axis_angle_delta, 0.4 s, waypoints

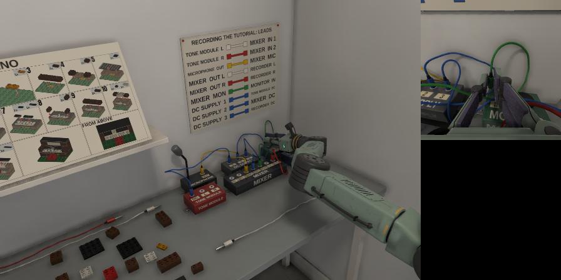R 958 -424 98, 98 -7 -18, -6 -100 2, 11. Base. Camera 226 595 706, 66 -61 -43, -70 -71 -8

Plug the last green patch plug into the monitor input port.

position: -0.1 -1.7 -0.1; rotation: 0.01 -0.01 -1.00 8.4; gripper: 0.7
base: 0.0 0.0 0.0
